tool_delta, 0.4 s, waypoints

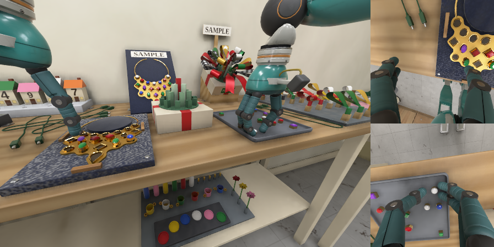R 182 139 306, 0 100 0, -97 0 -22, 22, tips 0 -20 146, 12 19 147, -12 19 147. L -263 77 190, -25 97 -7, 92 26 29, 126, tips 0 75 145, 12 -74 147, -12 -74 147. Base. Head -16 23. Camera 1010, 0 38 92, 100 0 0

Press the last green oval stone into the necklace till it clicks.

R501500502500500500491t500504500i500495500m500495500 L501501504t500500500 B500500500
